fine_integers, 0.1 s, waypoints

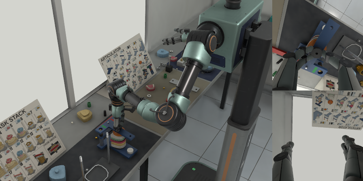R 473 -245 1135, 97 4 -25, -7 99 -12, 126, tips 0 -75 146, 12 74 147, -12 74 147. L 361 426 949, 0 0 -100, -41 91 0, 18, tips 0 17 145, 12 -19 146, -12 -17 145. Base. Camera -378 1319 2019, 47 -66 -59, -82 -58 0
47304,-24452,113481,-1487,18130,-612,12610,0,-7492,14557,1151,7364,14673,-1152,7365,14673,36113,42574,94902,-6515,30704,36,1783,0,1725,14487,1152,-1869,14583,-1151,-1666,14531,0,0,0

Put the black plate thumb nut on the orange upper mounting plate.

47366,-24457,113456,-1540,18197,-614,12610,0,-7487,14560,1152,7360,14675,-1152,7360,14675,36102,42600,94526,3875,31148,-25,283,0,-1853,12308,1151,1305,13008,-1152,976,13273,-14,1,4
